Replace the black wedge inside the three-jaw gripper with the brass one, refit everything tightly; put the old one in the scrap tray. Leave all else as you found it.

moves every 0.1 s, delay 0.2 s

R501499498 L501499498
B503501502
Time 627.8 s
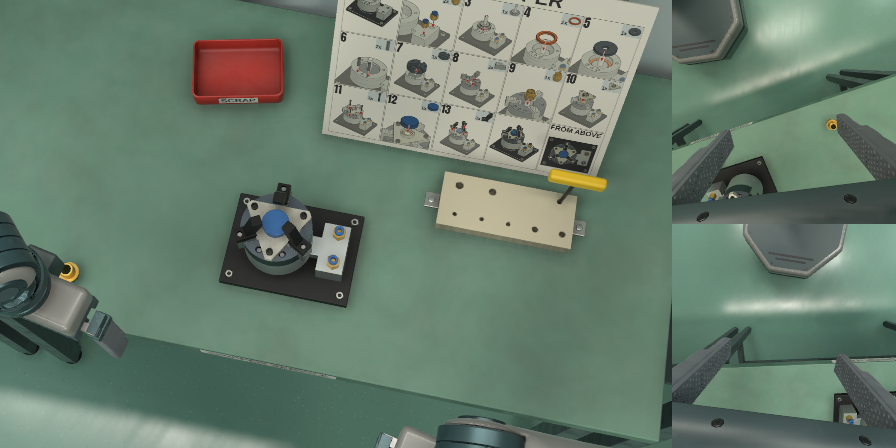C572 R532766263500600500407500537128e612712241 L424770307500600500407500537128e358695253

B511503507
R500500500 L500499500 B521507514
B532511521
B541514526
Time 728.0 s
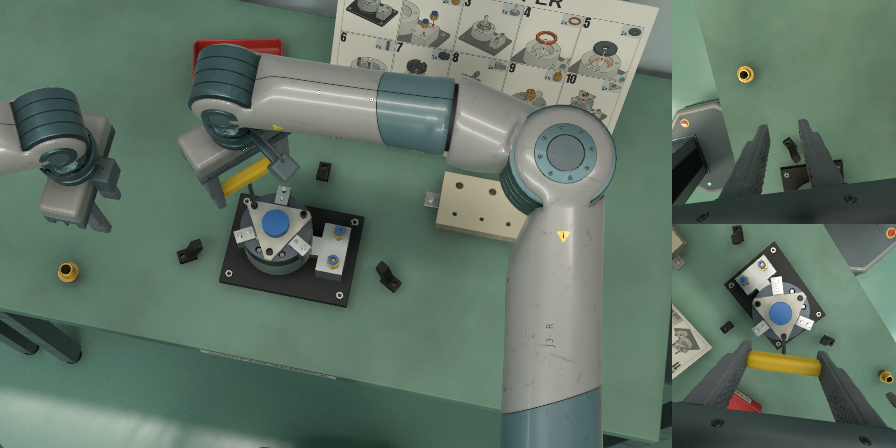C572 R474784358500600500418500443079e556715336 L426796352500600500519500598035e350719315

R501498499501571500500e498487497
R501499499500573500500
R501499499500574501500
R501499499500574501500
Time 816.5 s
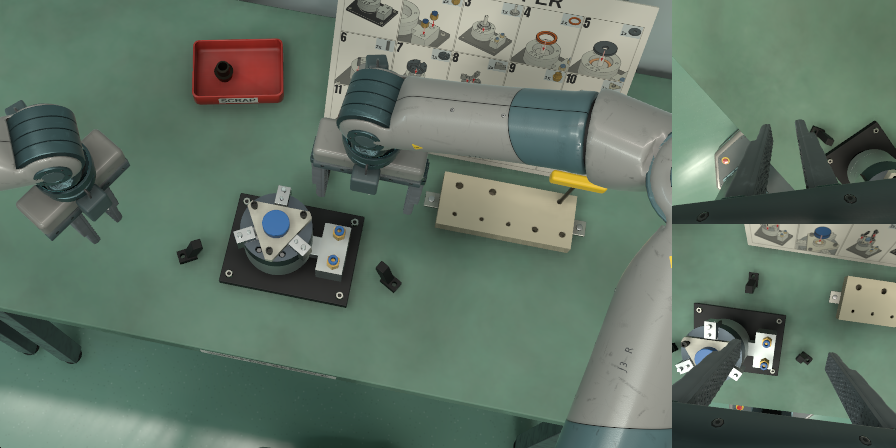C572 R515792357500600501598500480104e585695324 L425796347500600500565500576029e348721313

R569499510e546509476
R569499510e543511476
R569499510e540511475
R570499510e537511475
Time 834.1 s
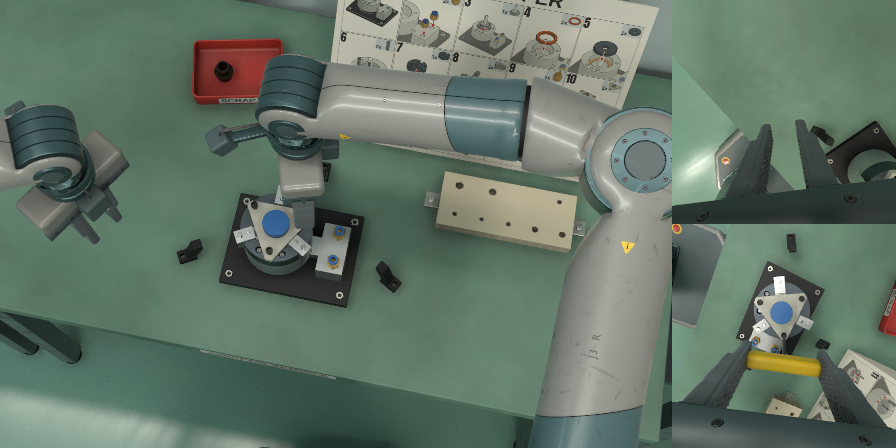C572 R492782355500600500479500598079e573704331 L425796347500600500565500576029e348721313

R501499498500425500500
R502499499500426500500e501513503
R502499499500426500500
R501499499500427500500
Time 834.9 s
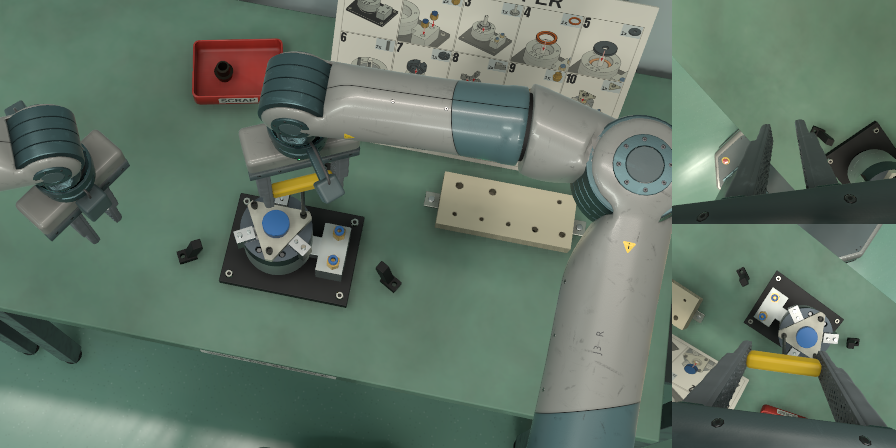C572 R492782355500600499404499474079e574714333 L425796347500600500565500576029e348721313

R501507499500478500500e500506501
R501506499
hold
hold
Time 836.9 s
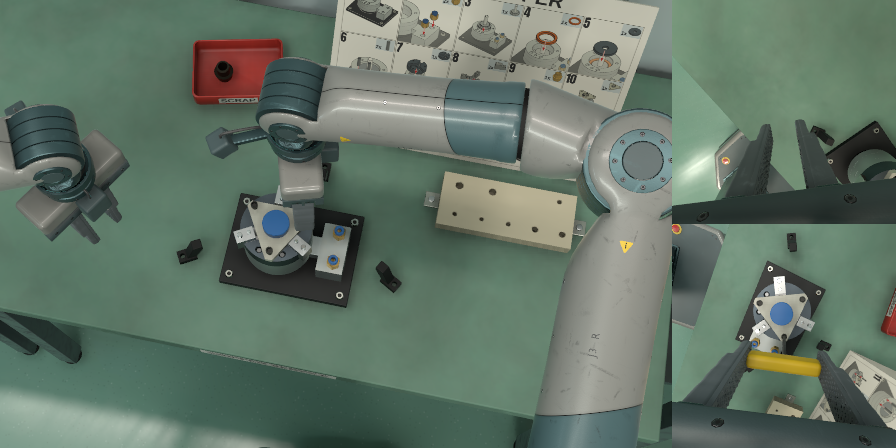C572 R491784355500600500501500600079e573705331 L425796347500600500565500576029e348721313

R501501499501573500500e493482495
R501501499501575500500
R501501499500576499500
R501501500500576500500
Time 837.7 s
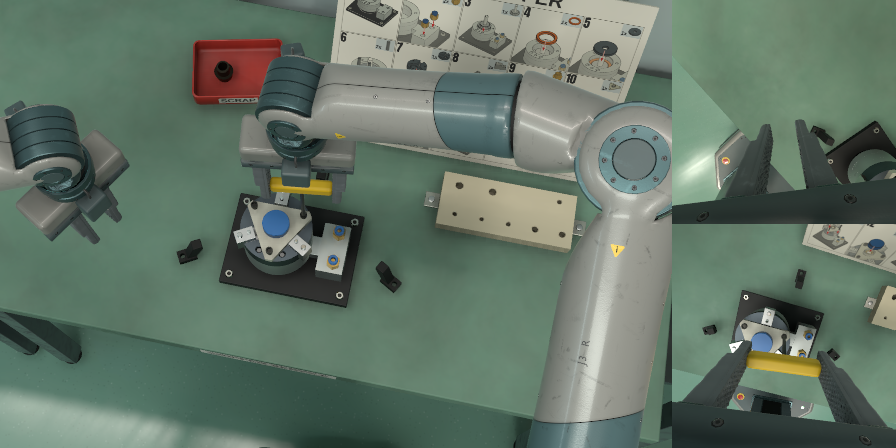C572 R491784355500600500600500494079e569693328 L425796347500600500565500576029e348721313

R501499499500567499500
R501495499500538499500
R501492499501502499500
R501492499501466500500e505508503
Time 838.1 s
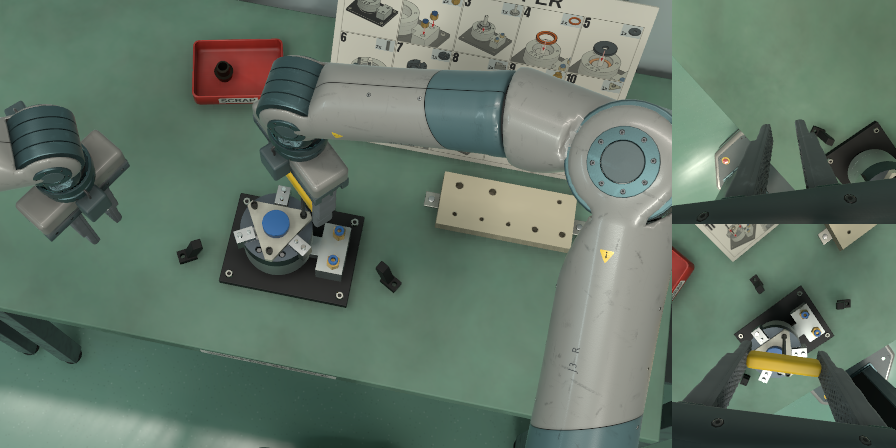C572 R492784355500600500549500413079e565685325 L425796347500600500565500576029e348721313

R501495499500443500500e510517507
R501498499500430500500e511524510
R500499499500426500500
R500499499500425500500
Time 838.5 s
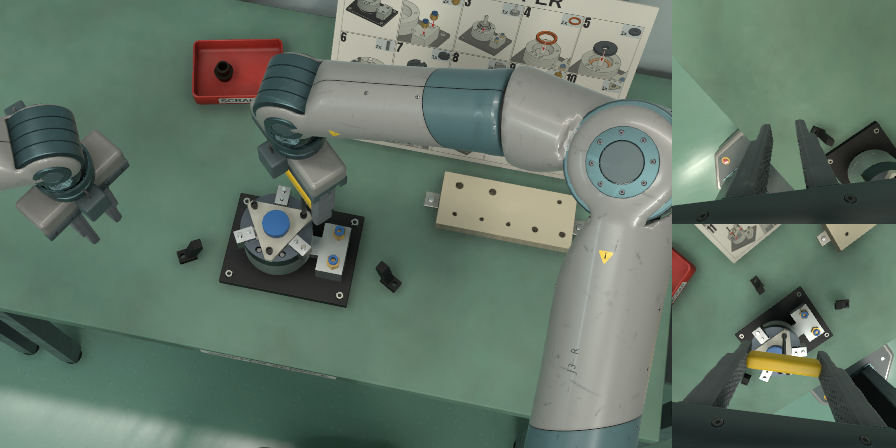C572 R492782355500600500565500424079e566685325 L425796347500600500565500576029e348721313

R500499498500425500500
R500499498500425500500e507522508
R500499498500426500500
R501499499500426500500
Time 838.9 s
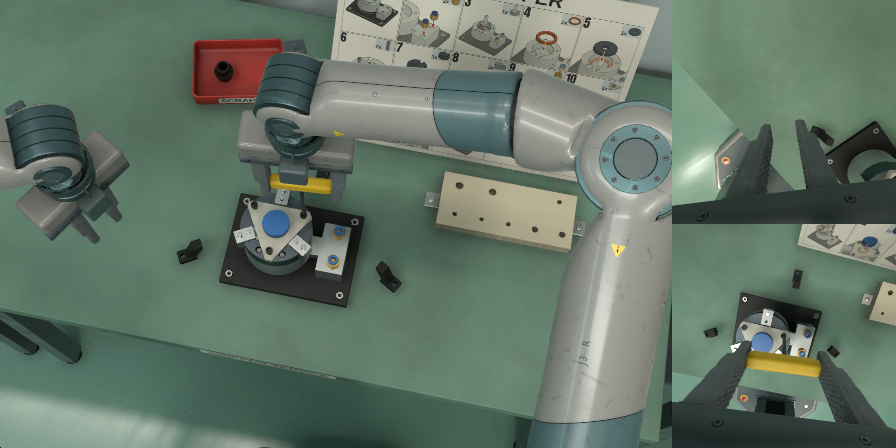C572 R491782355501600500600499500079e569693328 L425796347500600500565500576029e348721313

R501499499500426500500
R501499499500425500500e504521506
R501500498500425500500
R501499498500425500500
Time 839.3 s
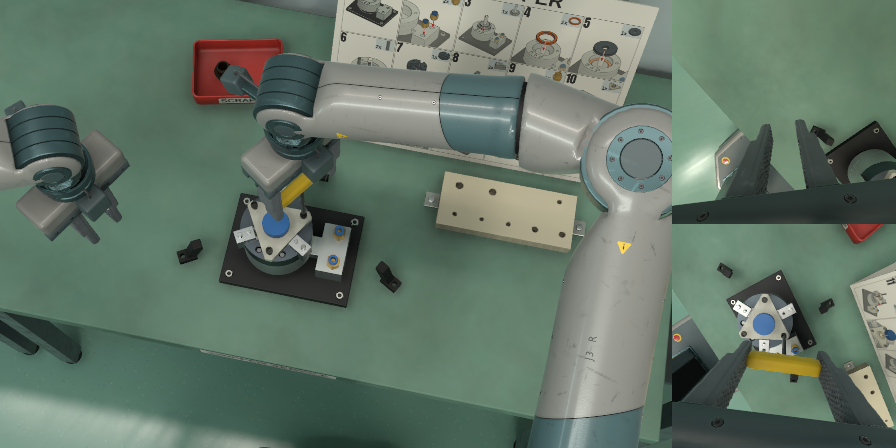C572 R491782355500600500564499577079e571700330 L425796347500600500565500576029e348720313

R501499498499426500500e503516504
R501499499500426500500
R501500498500426500500
R501499498500425500500
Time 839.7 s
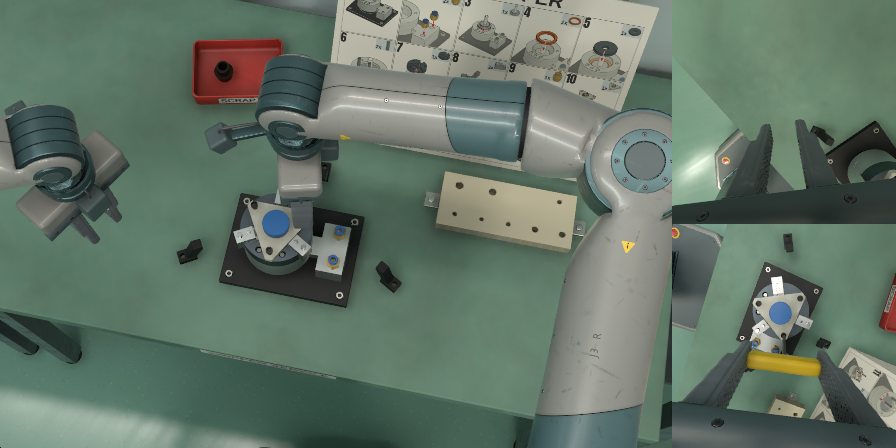C572 R491782355500600500483500598079e573706331 L425796347500600500565500576029e348721313

R502499499500425500500
R502499499500425500500e500513503
R501499499500426500500
R501499499501427500500
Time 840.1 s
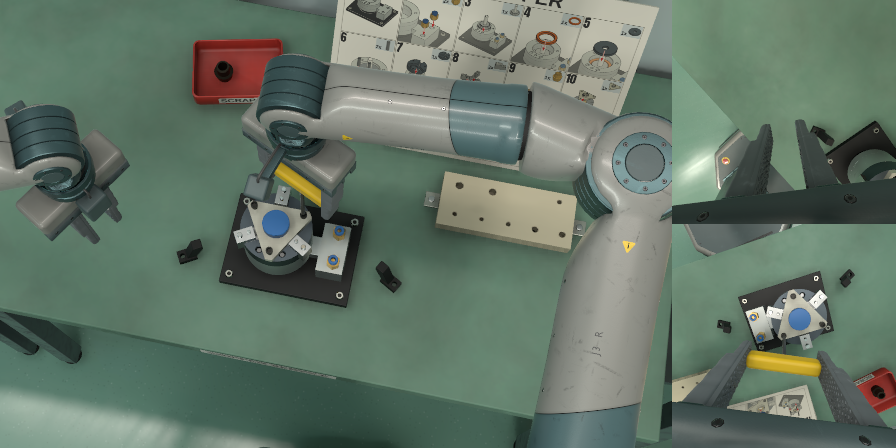C572 R491782355500600500420500559079e574711333 L425796347500600500565500576029e348721313

R501499499501428500500
R501499499501428500500
R502500499500432499500e499510502
R501503499500452499500
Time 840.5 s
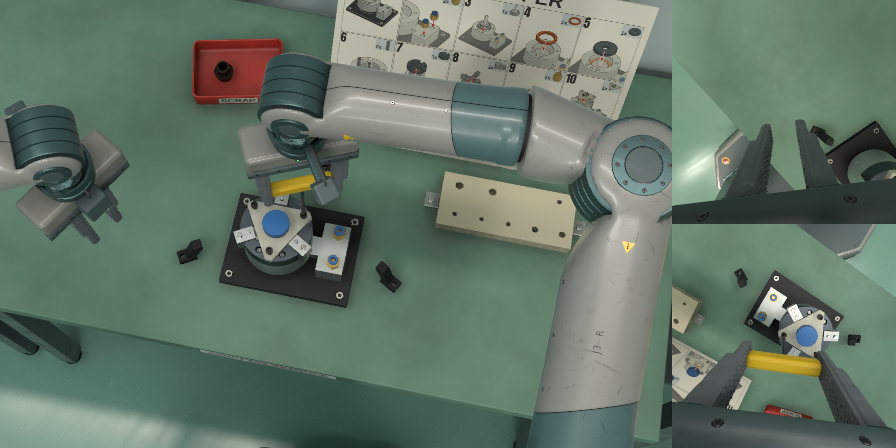C572 R492782355500600500405500467079e574715333 L425796347500600500565500576029e348721313

R501507499500474500500
R501507499
hold
hold
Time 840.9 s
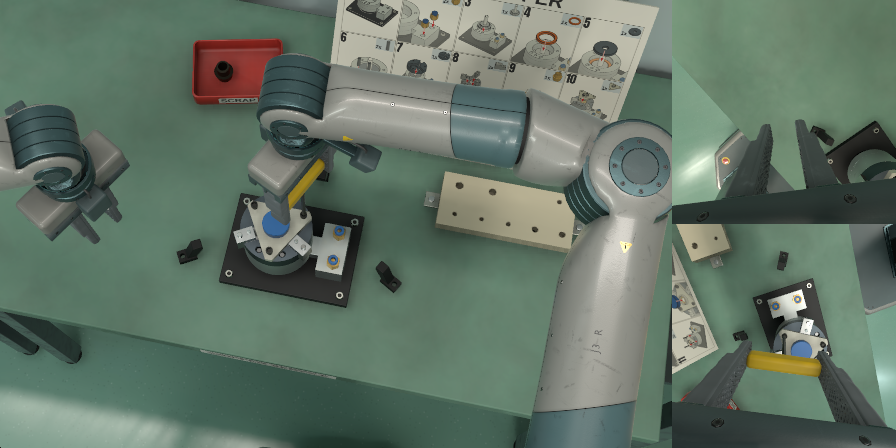C572 R492783355500600500442500418079e574718334 L425797347500600500565500576029e348721313

hold
R501500499501524500500
R501500498500548500500
R501500498500567500500e498491499
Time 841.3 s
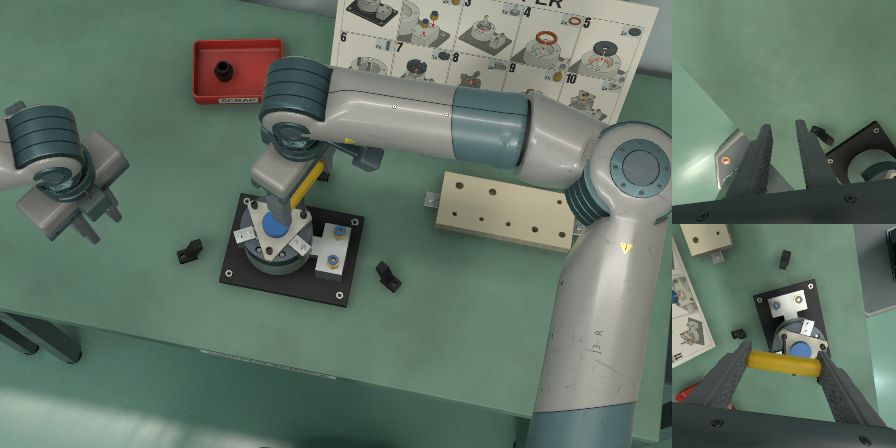C572 R492784355500600500444500417079e574719334 L425796347500600500565500576029e348721313

R501500498500572500500
R500500499500573500500
R500500499500573500500
R500500499500573500500e496490499
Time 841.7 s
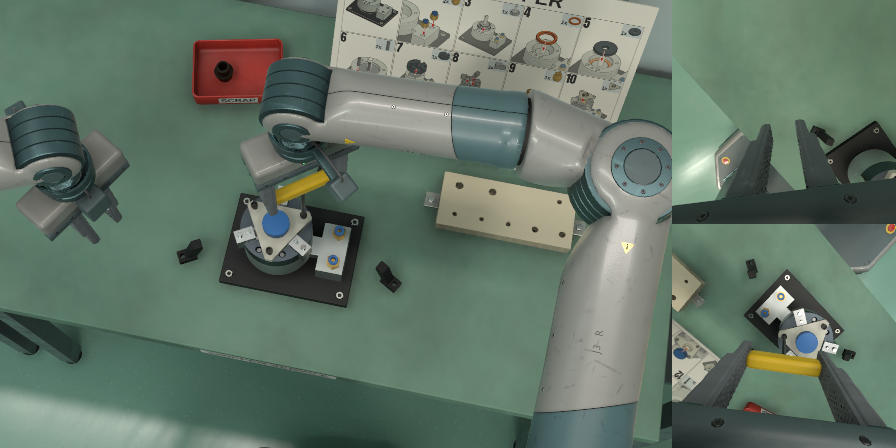C572 R492784355500600500406500467079e574716334 L425797347500600500565500576029e348721313

R500500499500573500500
R501500499500573500500
R501501499500573500500e497488498
R501500499500573500500
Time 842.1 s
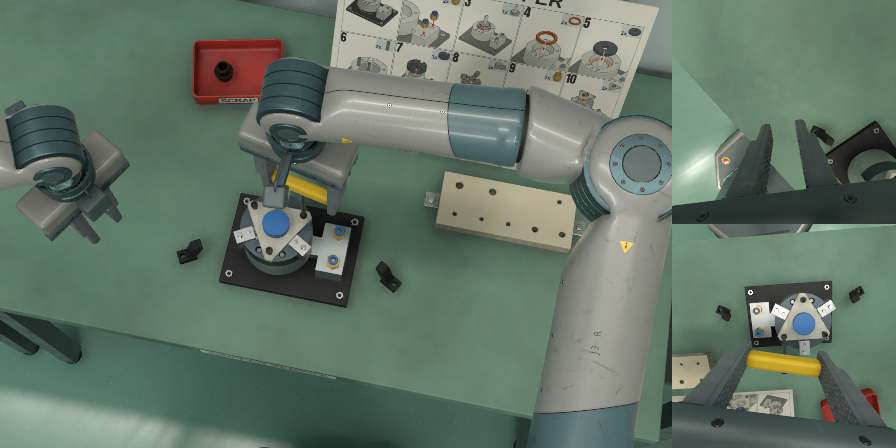C572 R491784355500600500413500549079e574713333 L425796347500600500565500576029e348721313

R501500499500573500500
R501500499500573500500
R501500499500573500500e496486497
R501501499500573500500
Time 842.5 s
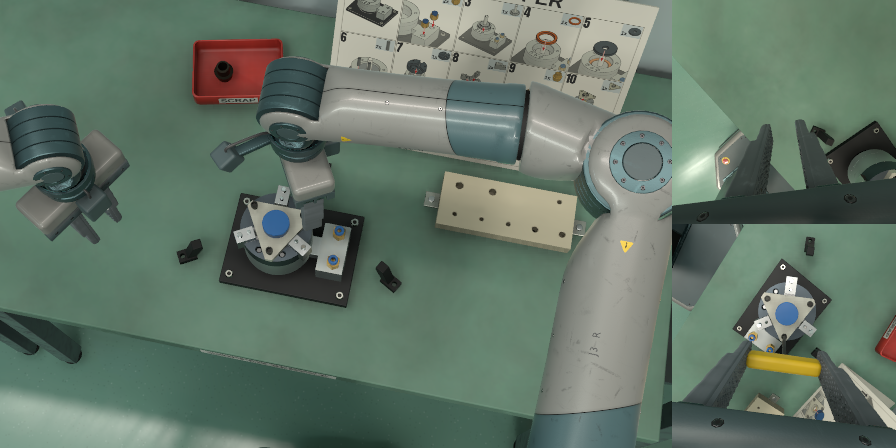C572 R491784355500600500479500598079e573708332 L425796347500600500565500576029e348721313

R501501499500573500500
R501501499500573499500
R501501499500573499500e492483496
R501501499500573499500
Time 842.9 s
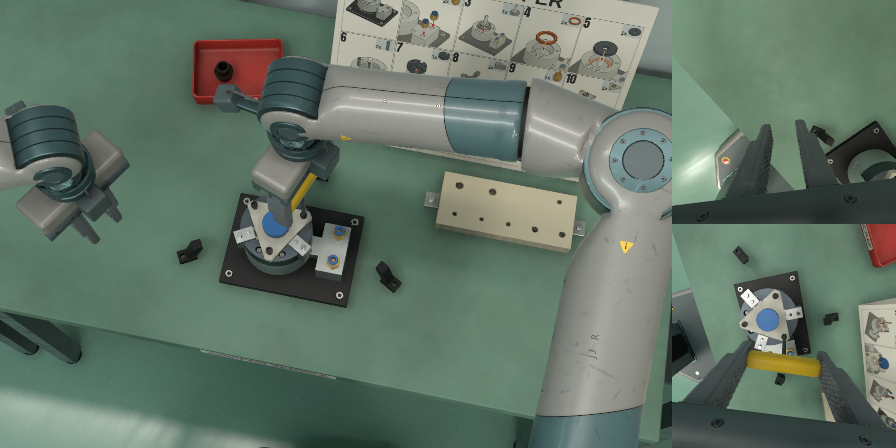C572 R491784355499600500560501580079e573703331 L425796347500600500565500576029e348721313

R501501499500574500500
R502501499500575500500
R502501499500576500500
R501501499500577500500e488478493
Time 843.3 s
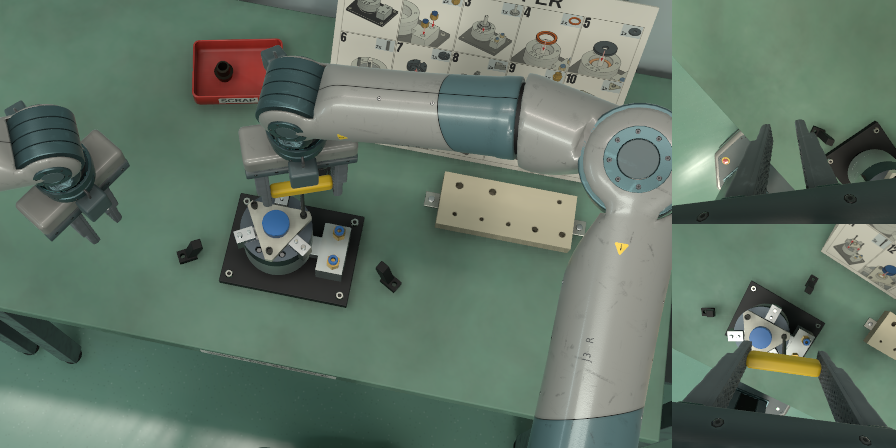C572 R491784355500600500600500507079e570697329 L425797347500600500565500576029e348721313

R501501499500577499500
R501500499500569499500
R501496499500541499500
R501493499500506500500
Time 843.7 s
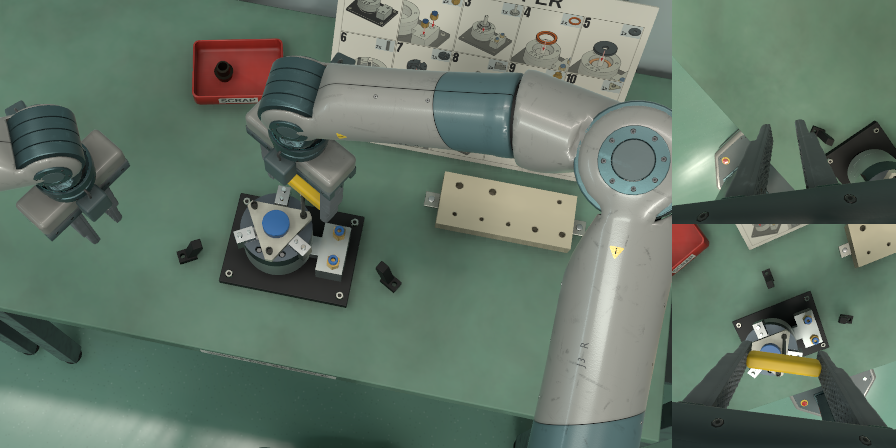C572 R492784355499600500568500427079e568690326 L425796347500600500565500576029e348721313

R501492499500469500500
R501494499501444500500
R501497499501431500500
R500499499501427500500
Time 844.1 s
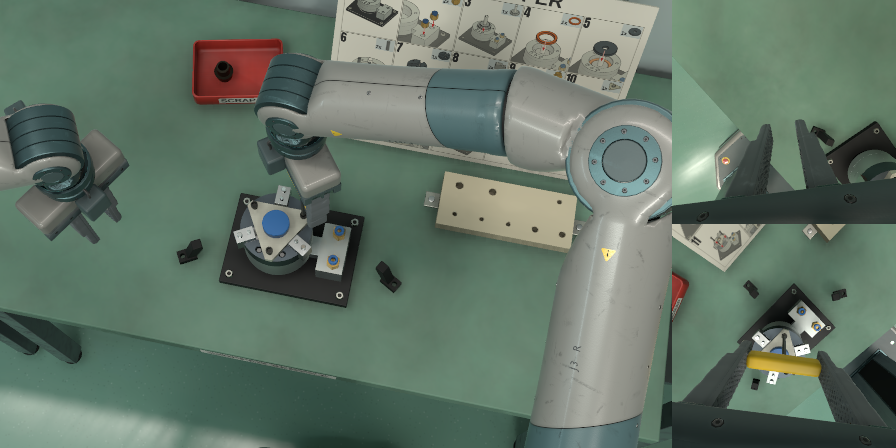C572 R491783355500600500549500413079e567687325 L425797347500600500565500576029e348721313

R500499499500426500500e506522508
R500499499500425500500
R500499498500425500500
R501499498500426500500
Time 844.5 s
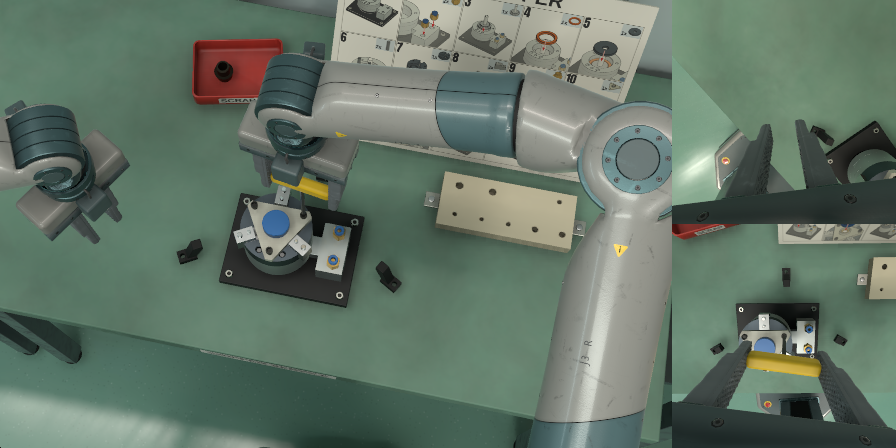C572 R492782355500600500597500477079e570694328 L425796347500600500565500576029e348721313

R501499498500426500500
R501499499500426500500e504517505
R501499499500425500500
R501499498500425500500
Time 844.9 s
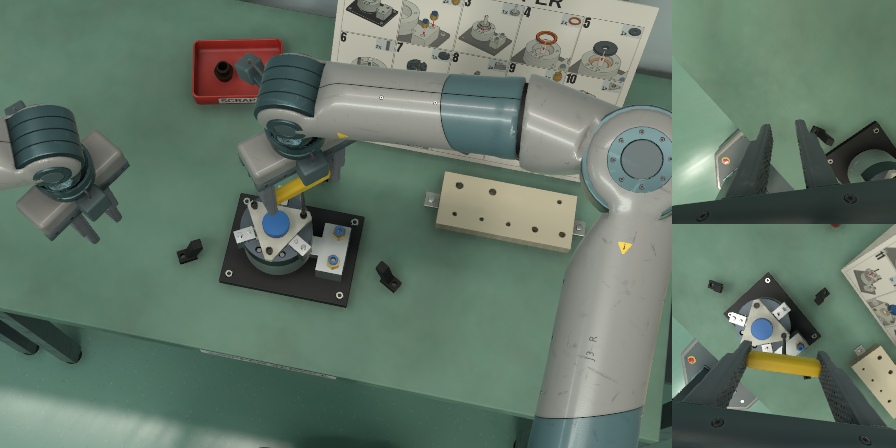C572 R491782355500600500581500559079e572701330 L425796347500600500565500576029e348721313

R501500498500425500500
R501499498500426500500
R501500498500426500500e501516504
R501499499500425500500
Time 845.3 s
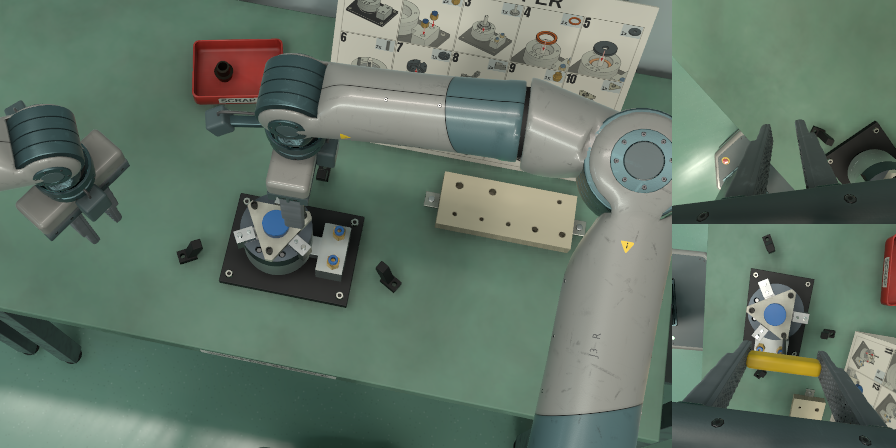C572 R491782355500600500506500600079e573706332 L425796347500600500565500576029e348721313

R501499499500425500500
R501499499500425500500
R501499499500427500500e499513503
R502499499500428500500
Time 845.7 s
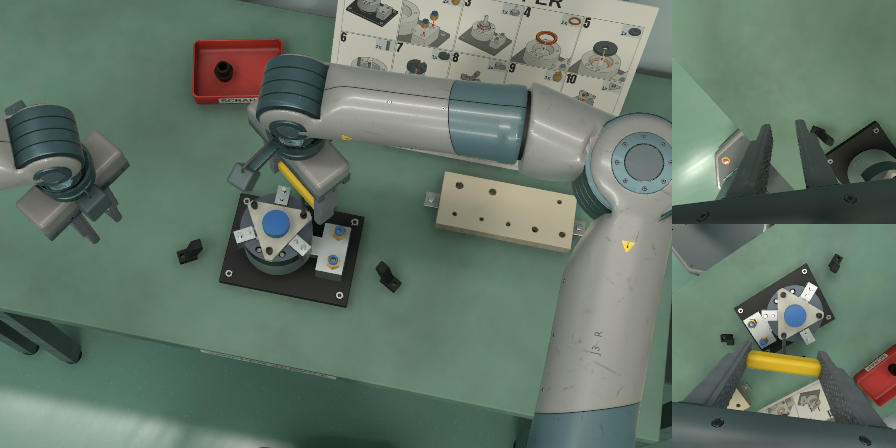C572 R491782355500600500428500569079e574712333 L425796347500600500565500576029e348720313

R501499499500429500500
R501499499500429500500
R501499499501429500500e498509502
R501499499501430500500
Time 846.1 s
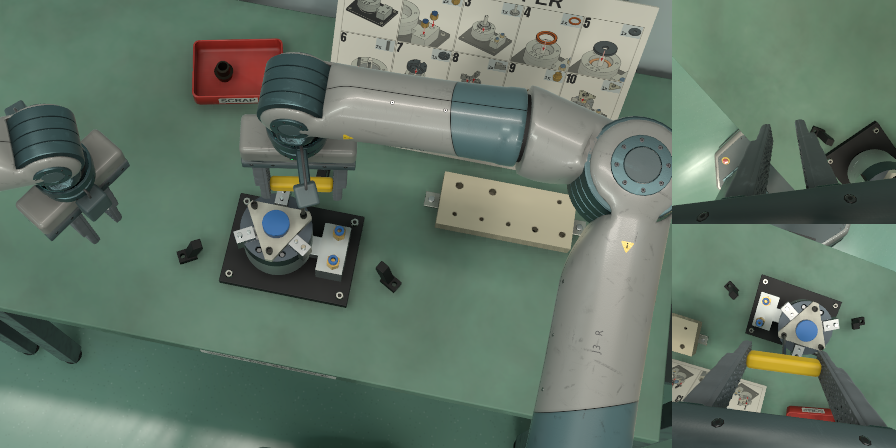C572 R492782355500600500400500491079e574716334 L425796347500600500565500576029e348720313

R501503498501447500500
R501506498500470500500
R501507499500489500500
hold
